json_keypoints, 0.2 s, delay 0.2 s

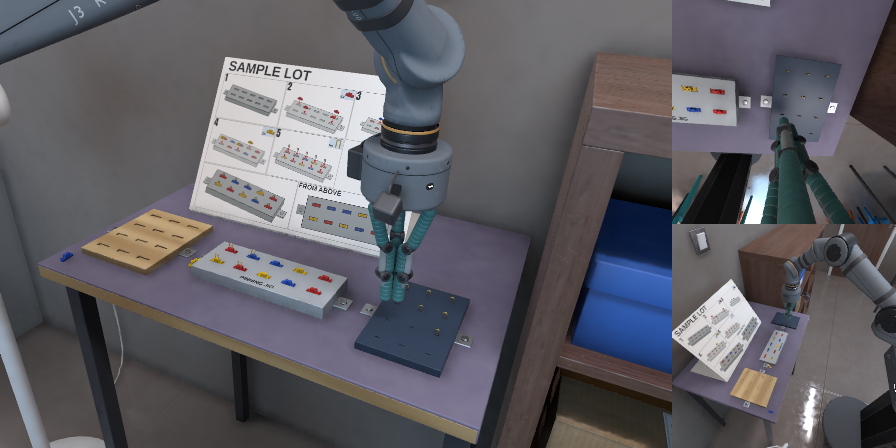R 614 -270 62, 1 0 -100, 77 -64 0, 2. Base. Camera 84 -426 441, 81 36 -46, 43 -90 4
{"arm": {"points": [613.1, -270.7, 182.1, 605.4, -263.2, 62.0, 622.4, -277.6, 62.1]}, "base": [0.0, 0.0, 0.000]}

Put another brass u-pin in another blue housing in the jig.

{"arm": {"points": [635.9, -163.8, 182.6, 628.3, -158.7, 62.5, 644.8, -170.0, 62.7]}}
